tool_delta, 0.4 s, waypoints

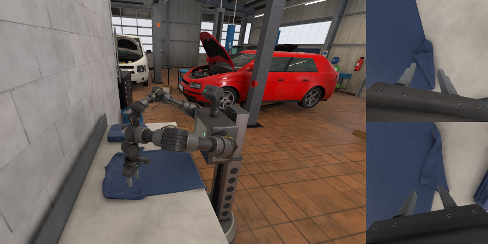R -331 685 1138, 0 100 -2, -57 2 82, 54. L -242 683 725, -1 100 2, -28 1 -96, 54. Base. Camera 805, 2 40 91, 100 -4 0

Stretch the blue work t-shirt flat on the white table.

R495491544498499545495 L511502544498502459495 B500500500
